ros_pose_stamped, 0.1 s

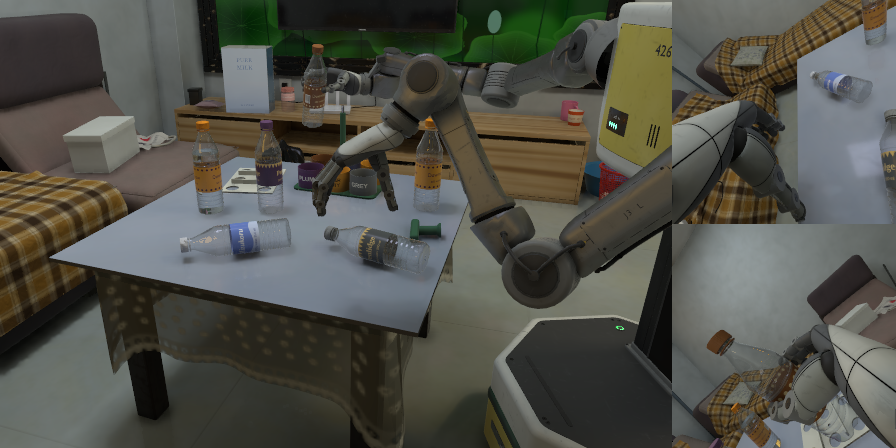R 642 -691 775, 68 73 -12, 73 -65 21, 55, tips 13 15 134, 25 86 135, 7 87 135, -11 87 131. L 596 -1 684, 0 0 -100, -100 0 0, 104, tips 9 10 133, 25 -112 135, 6 -113 135, -11 -113 131. Base. Camera 692 850 1022, -6 -91 -40, -100 7 0
right_pose: {position: {x: 0.6419, y: -0.6915, z: 0.7751}, orientation: {x: -0.651, y: -0.368, z: -0.633, w: 0.199}}
right_gripper: {position: 0.0551}
right_thumb: {thumb_x: 0.0128, thumb_y: 0.0150, thumb_z: 0.1339}
right_index: {index_x: 0.0251, index_y: 0.0860, index_z: 0.1349}
right_middle: {middle_x: 0.0066, middle_y: 0.0866, middle_z: 0.1353}
right_ring: {ring_x: -0.0111, ring_y: 0.0868, ring_z: 0.1309}
left_pose: {position: {x: 0.5965, y: -0.0005, z: 0.6837}, orientation: {x: 0.707, y: -0.707, z: -0.001, w: 0.000}}
left_gripper: {position: 0.1037}
left_thumb: {thumb_x: 0.0088, thumb_y: 0.0099, thumb_z: 0.1331}
left_index: {index_x: 0.0249, index_y: -0.1125, index_z: 0.1348}
left_middle: {middle_x: 0.0065, middle_y: -0.1126, middle_z: 0.1353}
left_ring: {ring_x: -0.0114, ring_y: -0.1133, ring_z: 0.1313}
base: {forward: 0.0000, left: 0.0000, turn_left: 0.000}

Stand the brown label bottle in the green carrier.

right_pose: {position: {x: 0.6456, y: -0.7103, z: 0.7380}, orientation: {x: -0.669, y: -0.258, z: -0.665, w: 0.209}}
right_gripper: {position: 0.0400}
right_thumb: {thumb_x: 0.0108, thumb_y: 0.0321, thumb_z: 0.1318}
right_index: {index_x: 0.0245, index_y: 0.0772, index_z: 0.1340}
right_middle: {middle_x: 0.0065, middle_y: 0.0828, middle_z: 0.1351}
right_ring: {ring_x: -0.0111, ring_y: 0.0841, ring_z: 0.1306}
